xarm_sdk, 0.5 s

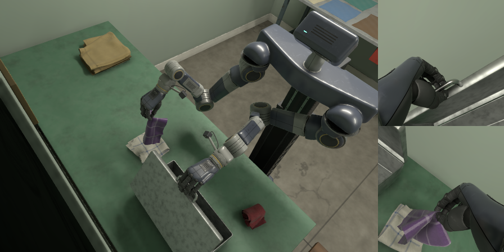R 508 -367 1062, 7 0 -100, 100 -1 7, 0, tips 14 47 122, 22 57 126, 4 56 124, -13 52 122, -27 54 110. L 624 -2 1121, 57 -3 -82, -82 3 -57, 5, tips 15 -37 124, 21 -56 125, 4 -58 125, -13 -56 122, -27 -57 109. Base. Camera 935 265 2041, -44 -40 -80, -77 63 10
right.set_servo_cartesian([508.4, -367.5, 1062.1, 176.0, 0.1, 89.5])
right.set_gripper_position(0)
right.move_thumb(14.4, 46.8, 121.7)
right.move_index(21.8, 57.4, 125.5)
right.move_middle(3.9, 55.7, 124.4)
right.move_ring(-12.7, 51.8, 122.0)
right.move_little(-27.2, 54.0, 109.6)
left.set_servo_cartesian([623.6, -1.9, 1120.5, -145.5, -0.2, -92.2])
left.set_gripper_position(42)
left.move_thumb(15.1, -37.2, 123.6)
left.move_index(21.1, -56.1, 124.8)
left.move_middle(4.1, -57.7, 125.0)
left.move_ring(-12.6, -55.7, 121.9)
left.move_little(-27.2, -57.3, 108.8)
base.move(0.0, 0.0, 0.0)

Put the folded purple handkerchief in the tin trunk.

right.set_servo_cartesian([508.6, -367.6, 1061.9, 176.0, 0.2, 89.4])
right.move_thumb(18.3, 67.9, 110.8)
right.move_index(20.4, 41.6, 119.3)
right.move_middle(4.4, 50.1, 122.0)
right.move_ring(-12.7, 51.7, 122.1)
right.move_little(-27.0, 54.0, 109.6)
left.set_servo_cartesian([624.0, -1.7, 1119.9, -145.6, -0.2, -92.2])
left.set_gripper_position(0)
left.move_thumb(17.9, -59.2, 114.9)
left.move_index(19.8, -45.2, 120.7)
left.move_middle(4.1, -51.5, 121.7)
left.move_ring(-12.6, -53.0, 121.9)
left.move_little(-27.3, -55.1, 108.8)
